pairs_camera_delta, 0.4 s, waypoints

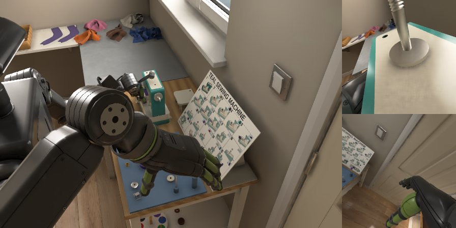R 12 119 509, 1 76 64, 96 -20 22, 96, tips 15 -12 123, 21 106 124, 4 106 125, -13 107 122, -28 104 102. L -135 -77 1451, 31 66 68, 30 61 -73, 18, tips 16 -23 107, 17 -68 109, 6 -45 63, -10 -43 56, -22 -42 51. Base. Camera 930, -1 -77 -64

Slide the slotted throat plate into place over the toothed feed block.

R: position x=+0 y=+0 z=+0 | L: position x=+0 y=+0 z=+0 grip=+7 thumb thumb_x=-1 thumb_y=+5 thumb_z=+0 index index_x=-1 index_y=-7 index_z=+0 middle middle_x=+0 middle_y=+0 middle_z=+2 ring ring_x=+0 ring_y=+0 ring_z=+2 little little_x=+0 little_y=+1 little_z=+1 | base forward=+0 left=+0 turn_left=+0.0
